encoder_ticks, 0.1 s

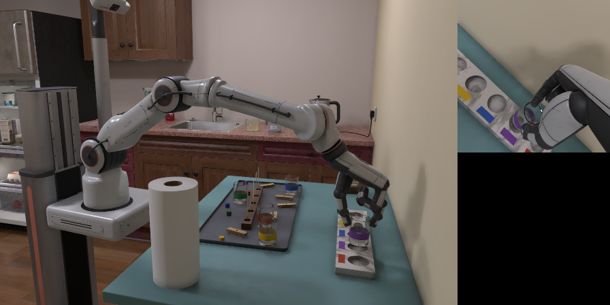R joints 4 49 54 6 51 -47, 882 13 97, 0 0 -100, 95 32 0, 25, tips 21 36 176, 21 101 178, 9 64 89, -14 60 80, -31 59 72. Torso joints 484. Base. Camera 938 -971 486, -39 89 -22, 92 40 0
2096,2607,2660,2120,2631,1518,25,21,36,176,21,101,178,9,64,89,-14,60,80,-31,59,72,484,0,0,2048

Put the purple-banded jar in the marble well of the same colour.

2096,2608,2663,2123,2627,1516,10,21,49,173,23,88,175,9,64,89,-14,60,80,-31,59,72,484,0,0,2048
